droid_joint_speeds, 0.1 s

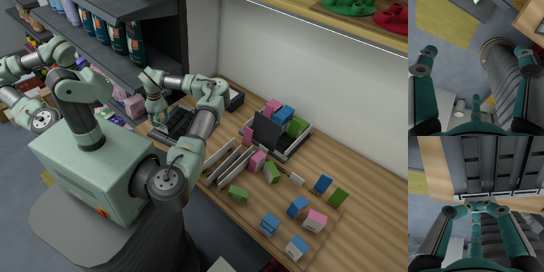R joints 94 -4 -97 93 -117 100 11, 401 120 100, -1 -1 -100, -58 -81 1, 1, tips 0 -7 146, 7 3 146, -9 6 147. L joints 110 89 -87 136 -122 133 -47, 272 402 204, 0 0 -100, 68 -74 0, 142, tips 0 82 147, 71 -41 147, -71 -41 147. Torso joints 382. Base. Camera -200 -450 929, 57 32 -75, 50 -87 1

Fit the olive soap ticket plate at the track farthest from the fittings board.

[-0.05, -0.04, -0.03, -0.06, -0.02, -0.04, 0.00, 1.00, 0.000, 0.000, 0.000, 0.000, 0.000, 0.000, 0.000, 0.000, 0.000, 0.00, 0.00, 0.00, 0.00, 0.00, 0.00, 0.00, 0.00, 0.000, 0.000, 0.000, 0.000, 0.000, 0.000, 0.000, 0.000, 0.000, 0.000, 0.000, 0.000, 0.00]
